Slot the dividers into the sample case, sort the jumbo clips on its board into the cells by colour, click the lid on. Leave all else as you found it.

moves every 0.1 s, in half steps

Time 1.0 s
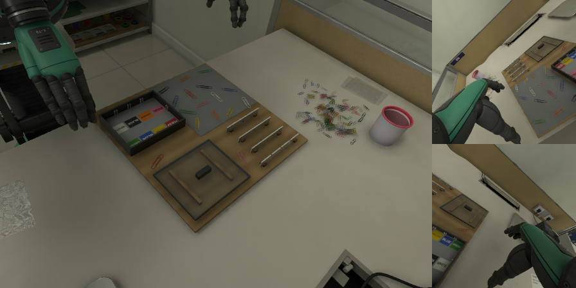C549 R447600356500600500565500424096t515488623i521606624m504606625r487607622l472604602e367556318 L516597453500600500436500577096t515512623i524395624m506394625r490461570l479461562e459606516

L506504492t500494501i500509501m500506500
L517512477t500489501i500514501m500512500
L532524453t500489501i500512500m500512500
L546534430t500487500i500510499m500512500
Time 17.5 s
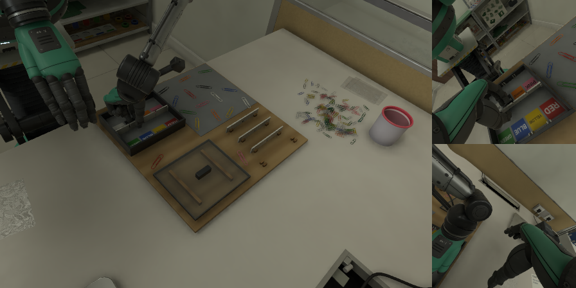C549 R447600356500600500565500424096t515488623i521606624m504606625r487607622l472604602e367557318 L465642388510599495564489424016t515469624i523438625m506438625r490460566l479461559e498553438

L502476501
L510452503499500502500
L522430505
L554422508501498503500
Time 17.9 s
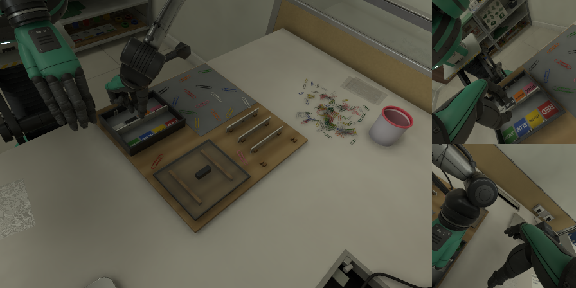C549 R447600356500600500565500424096t515488623i521606624m504606625r487607622l472604602e367557318 L468631388509599494564490424016t515469624i523438625m506438625r490460566l479461559e498550442

L583430515503498504500
L608448519504496505500
L619464520504496505500
L623480520504496505500
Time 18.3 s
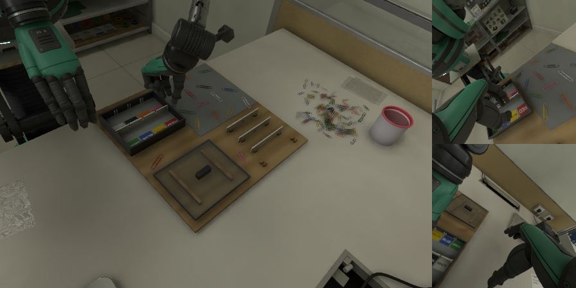C549 R447600356500600500565500424096t515488623i521606624m504606625r487607622l472604602e367557318 L490621392505600496566493425016t515469624i523438625m506438625r490460566l479461559e499548450

L625492521504496505500
L625504521505496503500
L623514520504496502500
L620530521504498502500
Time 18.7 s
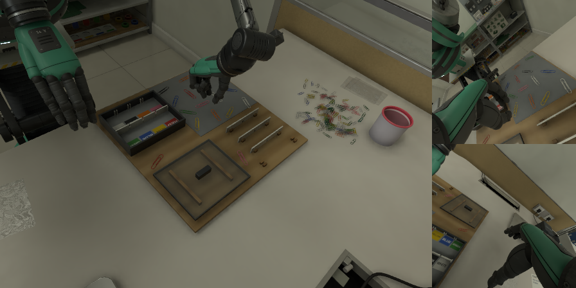C549 R447600356500600500565500424096t515488623i521606624m504606625r487607622l472604602e367557318 L514622395502600498568498427016t515469624i523438625m506438625r490460566l479461559e500551450

L614542520503498504500
L594558514504498502500
L570566510
L540560505501500498500
